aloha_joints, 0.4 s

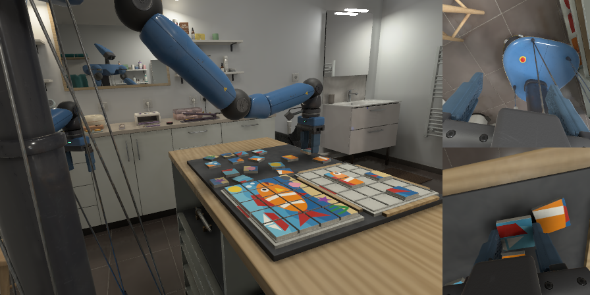R joints 50 39 63 0 -102 4, 449 -655 912, 0 0 -100, -81 -58 0, 47. L joints 1 -32 140 0 -109 -1, 235 217 881, 0 0 -100, 0 -100 0, 94. Torso joints 702. Base. Camera -527 -567 1172, 94 25 -25, 25 -97 -6
[0.015, -0.550, 2.447, 0.004, -1.897, -0.015, 1.00, 0.872, 0.675, 1.106, -0.003, -1.781, 0.075, 0.50, 0.702, 0.000, 0.000, 0.000]

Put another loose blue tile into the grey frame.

[0.015, -0.550, 2.448, 0.004, -1.897, -0.015, 1.00, 1.013, 0.575, 1.326, -0.012, -1.888, -0.069, 0.38, 0.702, 0.000, 0.000, 0.000]
